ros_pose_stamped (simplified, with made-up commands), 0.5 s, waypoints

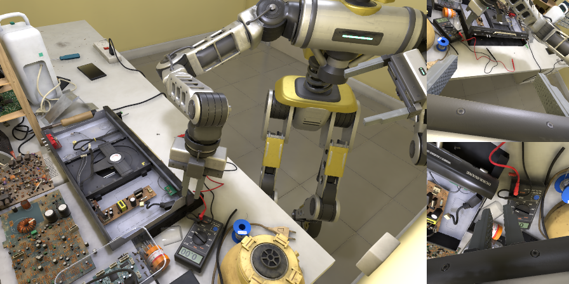R 485 -348 113, 15 -12 -98, -2 99 -13, 17. L 334 -28 315, 10 -90 -43, -90 -27 36, 110. Camera 863 -265 610, -74 -8 -67, -15 99 5
right_pose: {position: {x: 0.4846, y: -0.3484, z: 0.1129}, orientation: {x: -0.015, y: 0.995, z: -0.063, w: 0.075}}
right_gripper: {position: 0.0168}
left_pose: {position: {x: 0.3340, y: -0.0284, z: 0.3155}, orientation: {x: 0.730, y: -0.427, z: 0.317, w: 0.430}}
left_gripper: {position: 0.1100}

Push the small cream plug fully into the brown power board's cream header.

right_pose: {position: {x: 0.4842, y: -0.3952, z: 0.1291}, orientation: {x: -0.294, y: 0.941, z: -0.152, w: 0.068}}
right_gripper: {position: 0.0208}
left_pose: {position: {x: 0.3340, y: -0.0285, z: 0.3155}, orientation: {x: 0.730, y: -0.427, z: 0.317, w: 0.429}}
